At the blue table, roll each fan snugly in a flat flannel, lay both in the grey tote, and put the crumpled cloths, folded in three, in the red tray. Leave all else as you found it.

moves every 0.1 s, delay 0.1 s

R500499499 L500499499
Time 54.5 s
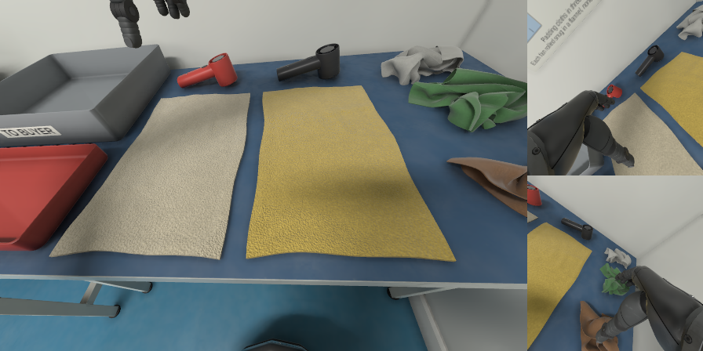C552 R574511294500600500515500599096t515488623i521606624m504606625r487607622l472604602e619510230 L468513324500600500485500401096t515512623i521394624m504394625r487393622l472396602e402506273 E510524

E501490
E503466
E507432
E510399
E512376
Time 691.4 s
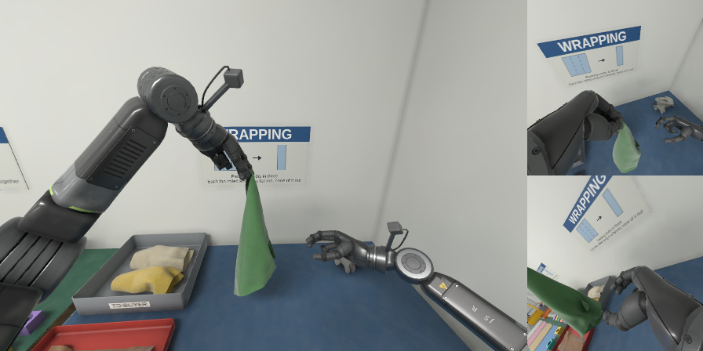C518 R538590360403522494493499600040t515519624i523575626m507574625r490540566l479539560e621597270 L490533356550586503507500400000t518453623i525448626m505462620r490457556l478458551e419548303 E497516

R518509498500500501500
R513506499e502501494
R507503499
hold
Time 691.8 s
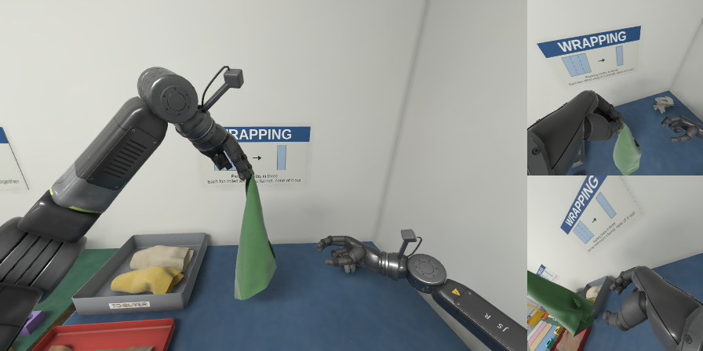C518 R545594360402521494493499600040t515519624i523575626m507574625r490540566l479539560e622599267 L490533356550586503507500400000t518453623i525448626m505462620r490457556l478458551e418548303 E497516

hold
hold
hold
hold
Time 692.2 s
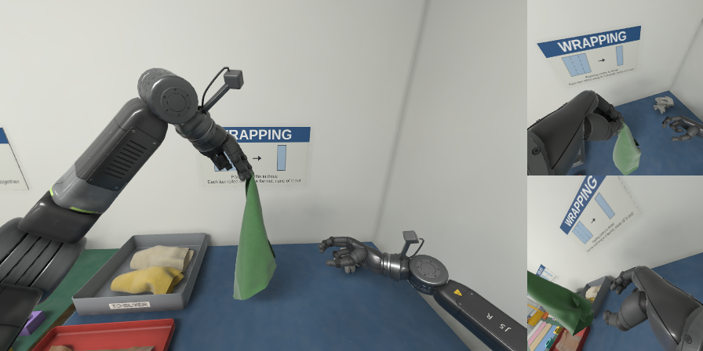C518 R546595360402521494493499600040t515519624i523575626m507574625r490540566l479539560e623599266 L490533356550586503507500400000t518453623i525448626m505462620r490457556l478458551e418548303 E497516

hold
hold
hold
hold
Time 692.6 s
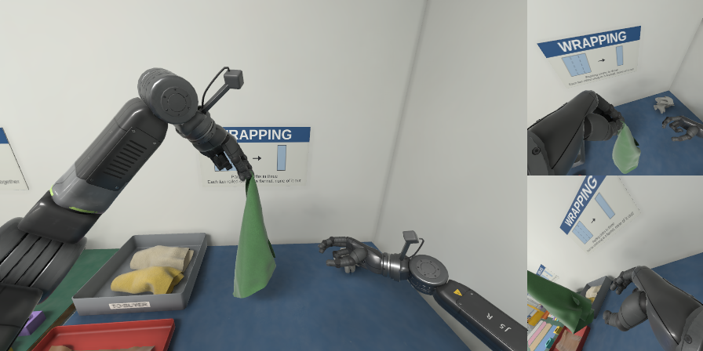C518 R546595360402521494493499600040t515519624i523575626m507574625r490540566l479539560e623599267 L490533356550586503507500400000t518453623i525448626m505462620r490457556l478458551e418548303 E497516

hold
hold
hold
hold
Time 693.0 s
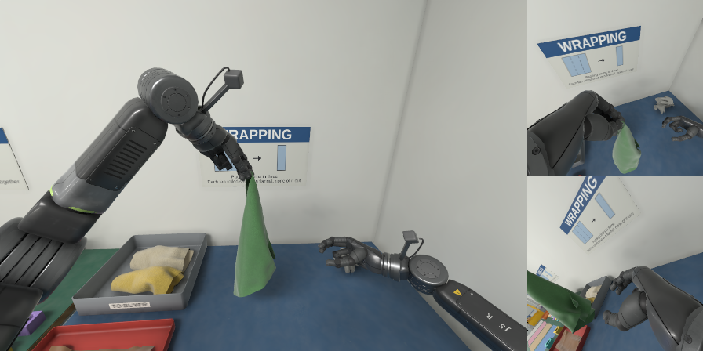C518 R546595360402521494493499600040t515519624i523575626m507574625r490540566l479539560e623599267 L490533356550586503507500400000t518453623i525448626m505462620r490457556l478458551e418548303 E497516

hold
hold
hold
hold
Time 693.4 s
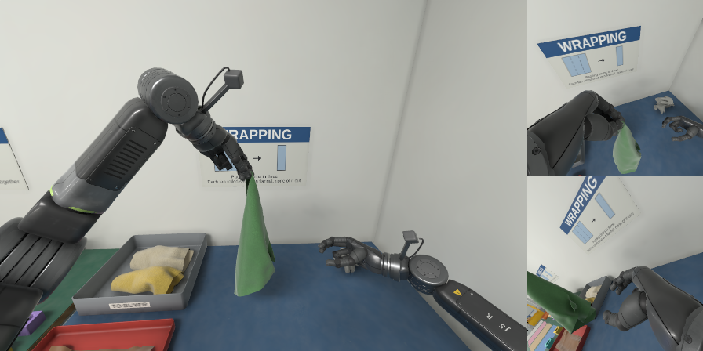C518 R546595360402521494493499600040t515519624i523575626m507574625r490540566l479539560e623599267 L490533356550586503507500400000t518453623i525448626m505462620r490457556l478458551e418548303 E497516

hold
hold
hold
hold
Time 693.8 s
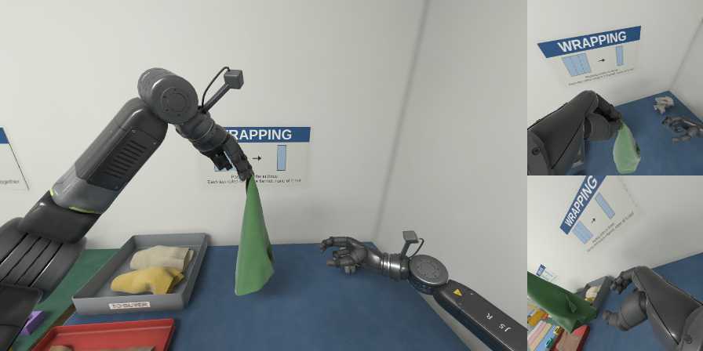C518 R546595360402521494493499600040t515519624i523575626m507574625r490540566l479539560e623599267 L490533356550586503507500400000t518453623i525448626m505462620r490457556l478458551e418548303 E497516

hold
hold
hold
hold
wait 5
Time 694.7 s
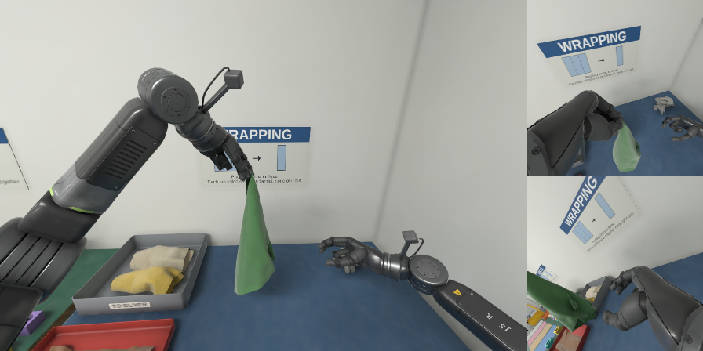C518 R546595360402521494493499600040t515519624i523575626m507574625r490540566l479539560e623599267 L490533356550586503507500400000t518453623i525448626m505462620r490457556l478458551e418548303 E497516

hold
hold
hold
hold
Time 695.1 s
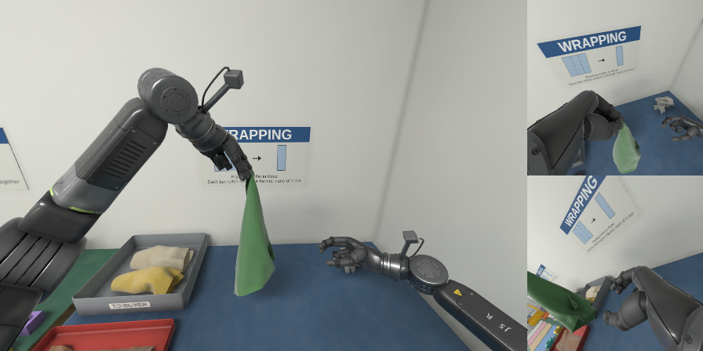C518 R546595360402521494493499600040t515519624i523575626m507574625r490540566l479539560e623599267 L490533356550586503507500400000t518453623i525448626m505462620r490457556l478458551e418548303 E497516

hold
hold
hold
hold
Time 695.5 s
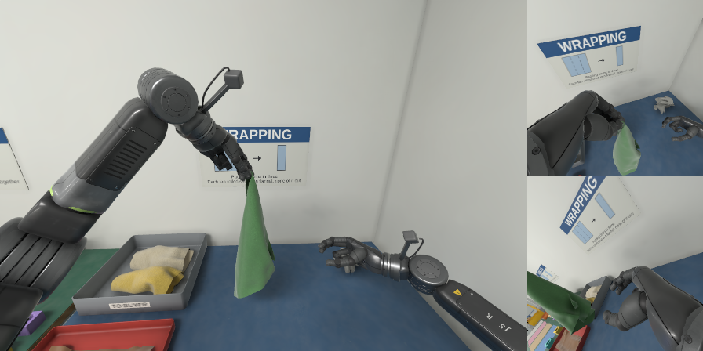C518 R546595360402521494493499600040t515519624i523575626m507574625r490540566l479539560e623599267 L490533356550586503507500400000t518453623i525448626m505462620r490457556l478458551e418548303 E497516

hold
hold
hold
hold
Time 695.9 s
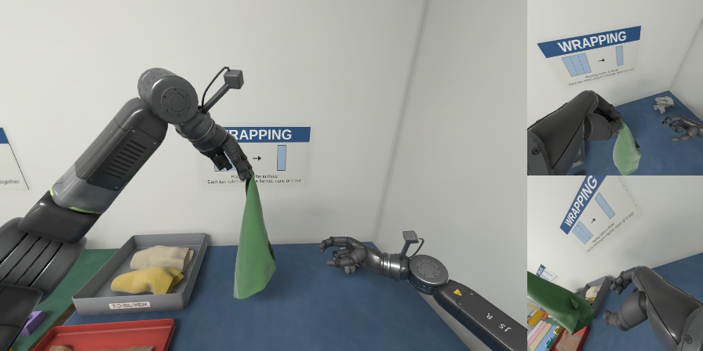C518 R546595360402521494493499600040t515519624i523575626m507574625r490540566l479539560e623599267 L490533356550586503507500400000t518453623i525448626m505462620r490457556l478458551e418548303 E497516

hold
hold
hold
hold
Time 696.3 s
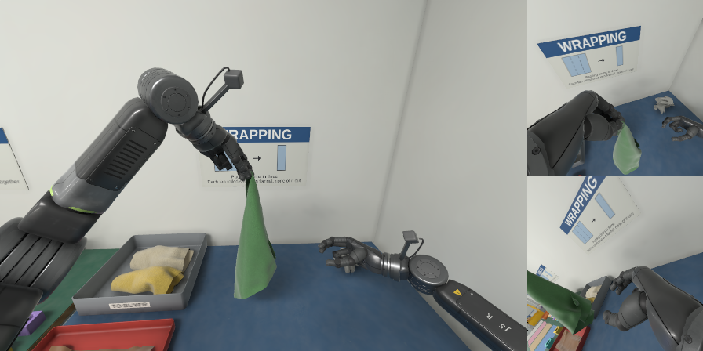C518 R546595360402521494493499600040t515519624i523575626m507574625r490540566l479539560e623599267 L490533356550586503507500400000t518453623i525448626m505462620r490457556l478458551e418548303 E497516

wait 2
R498499499i500499500
R494498498498502499500t500506500i500494500m500495500
R488497498497504498500t500510500
R481495497496507497500i500494500m500495500
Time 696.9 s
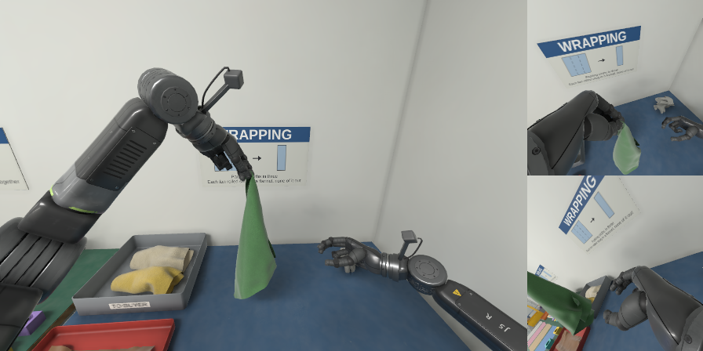C518 R545595360402521495495501600035t515522624i523571626m507572625r490540566l479539560e623599267 L490533356550586503507500400000t518453623i525448626m505462620r490457556l478458551e418548303 E497516

R475494497495509496500t500503500i500494500m500495500
R473493496494510496500t500502500m500495500
R473493495494511496500t500507498i500495499m500496499r500500499l500500499
R473493495494511496500t499500500i500499500m500499500r501500500l500501500
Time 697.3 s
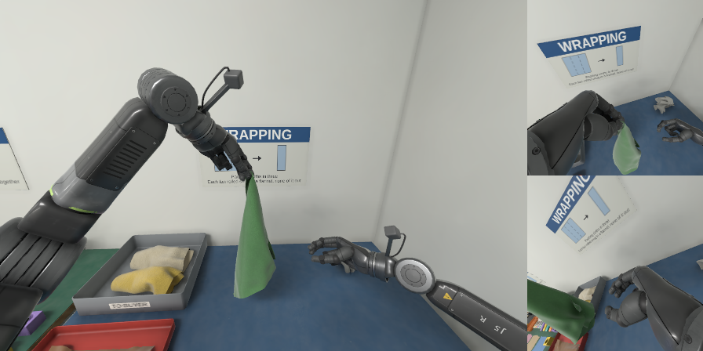C518 R536593359404526504506508599022t516528624i523565626m507565625r490540566l479539560e626590269 L490533356550586503507500400000t518453623i525448626m505462620r490457556l478458551e418548303 E497516

R472493495494511496500t500509498i500495499m499495499r500500499l500501499
R472493497494511496500t500497501i500501500m500500501r500500501l500500501
R472494497494511497500t500498501
R472493498495511497500
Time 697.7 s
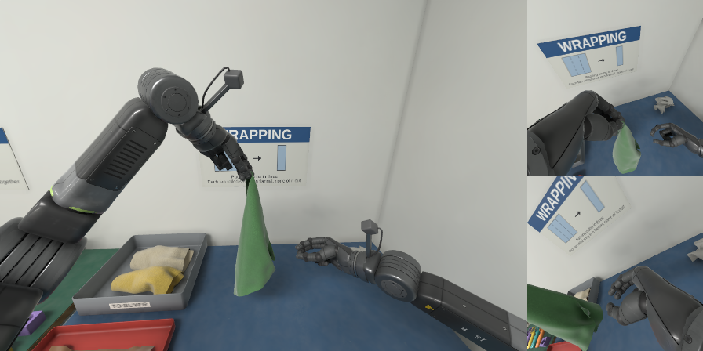C518 R526592358406532515521515597015t515532623i523562625m506563625r490540566l479539559e623588274 L490533356550586503507500400000t518453623i525448626m505462620r490457556l478458551e419548303 E497516

R472493497495511496500m500501500
R476493497495510496500
R482495497496507497500
R490497498498504499500
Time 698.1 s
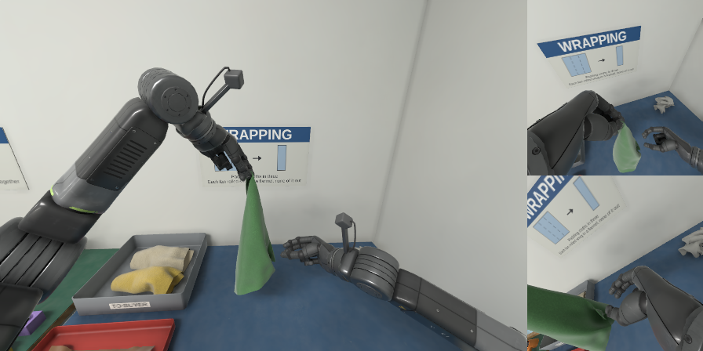C518 R517590358411537526535520592020t515529624i523564625m506564625r490540567l479539560e615594283 L490533356550586503507500400000t518453623i525448626m505462620r490457556l478458551e419548303 E497516

hold
R499499499
hold
hold
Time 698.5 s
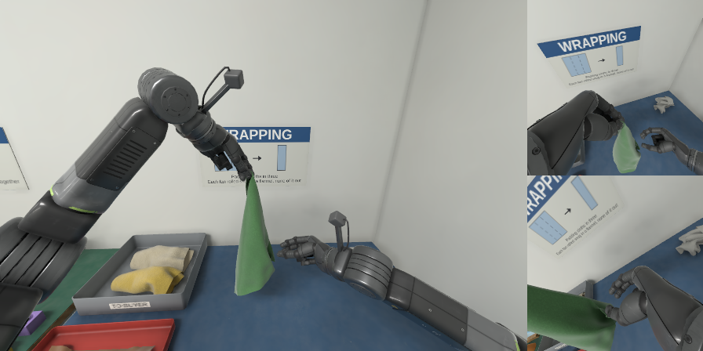C518 R515590358412538527537521591020t515529624i523564625m506564625r490540567l479539560e612595285 L490533356550586503507500400000t518453623i525448626m505462620r490457556l478458551e419548303 E497516

hold
hold
hold
hold
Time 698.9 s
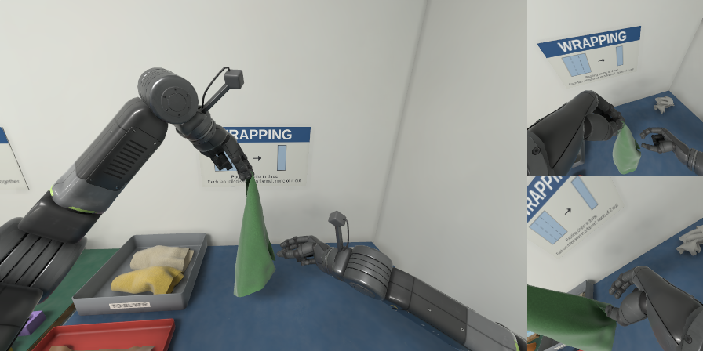C518 R515590358412538527537521591020t515529624i523564625m506564625r490540567l479539560e612595285 L490533356550586503507500400000t518453623i525448626m505462620r490457556l478458551e419548303 E497516

hold
hold
hold
hold
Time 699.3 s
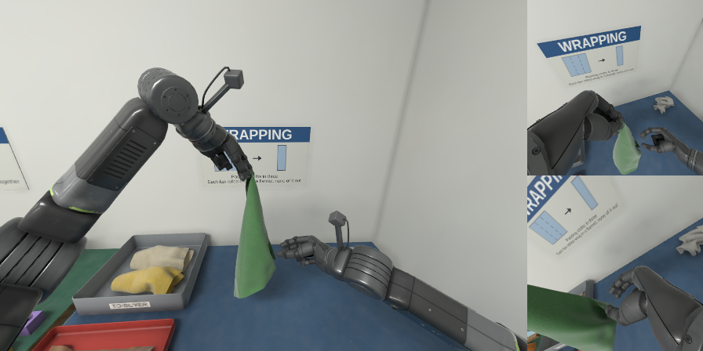C518 R515590358412538527537521591020t515529624i523564625m506564625r490540567l479539560e612594285 L490533356550586503507500400000t518453623i525448626m505462620r490457556l478458551e419548303 E497516

hold
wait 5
R498499499
R496500499
R494501500
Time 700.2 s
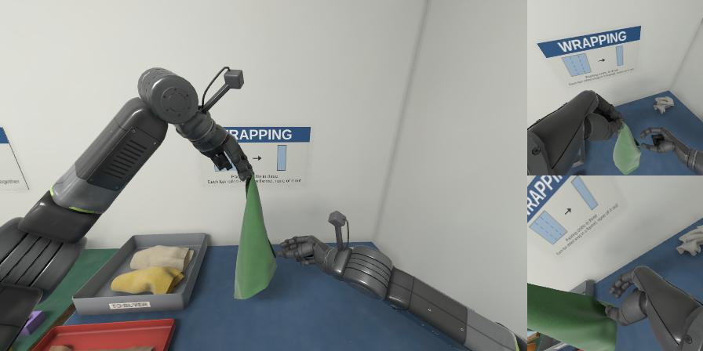C518 R515590358412538527537521591020t515529624i523564625m506564625r490540567l479539560e612595285 L490533356550586503507500400000t518453623i525448626m505462620r490457556l478458551e419548303 E497516

R493502501
R492502501
R492503501
R493503501
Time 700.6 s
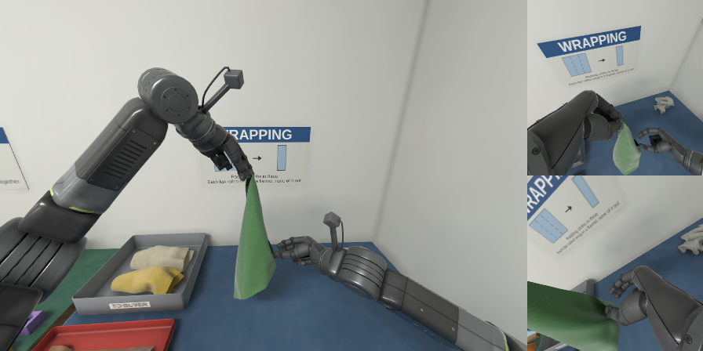C518 R512591359411538527536521591020t515529624i523564625m506564625r490540567l479539560e610596287 L490533356550586503507500400000t518453623i525448626m505462620r490457556l478458551e419548303 E497516

R493503501
R492502501
R492502501
R494501501
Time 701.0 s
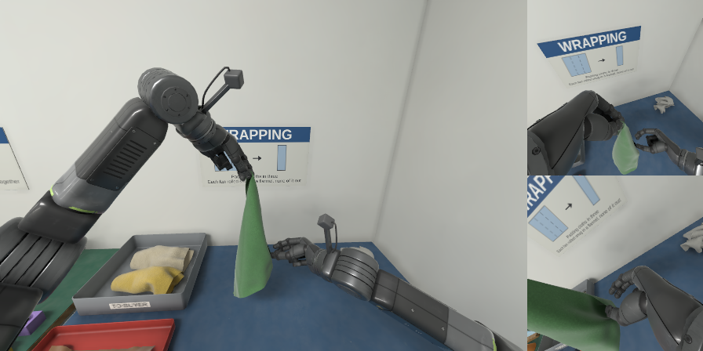C518 R510592359411538527537521591020t515529624i523564625m506564625r490540567l479539560e608597288 L490533356550586503507500400000t518453623i525448626m505462620r490457556l478458551e419548303 E497516

R496501500
R497500499e499498503
hold
hold
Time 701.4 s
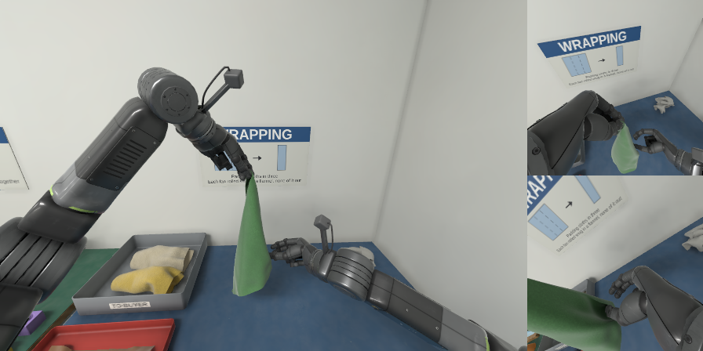C518 R508593360412538527537521591020t515529624i523564625m506564625r490540567l479539560e606597289 L490533356550586503507500400000t518453623i525448626m505462620r490457556l478458551e419548303 E497516

R500498499500501500500
hold
hold
hold
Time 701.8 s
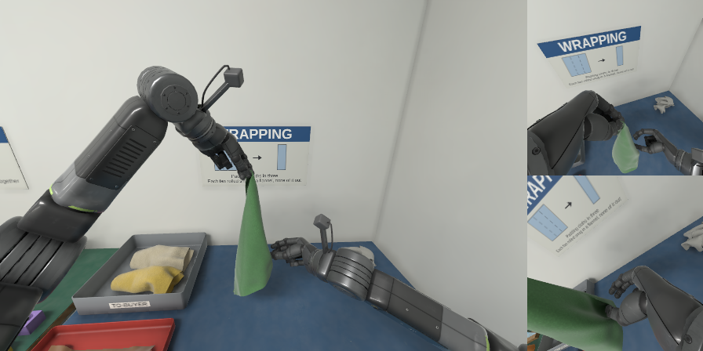C518 R508592360412538528537521590020t515529624i523564625m506564625r490540567l479539560e606597289 L490533356550586503507500400000t518453623i525448626m505462620r490457556l478458551e419547303 E497516

hold
hold
hold
hold
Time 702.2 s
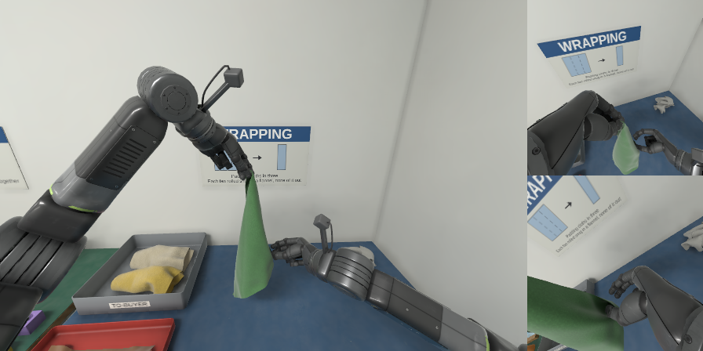C518 R508592360412538528537521590020t515529624i523564625m506564625r490540567l479539560e606597289 L490533356550586503507500400000t518453623i525448626m505462620r490457556l478458551e419547303 E497516

hold
hold
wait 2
R502497498t500497500i500503500m500503500 L499499499500503500500
R505495497t500494500i500506500m500506500 L499499501500505499500
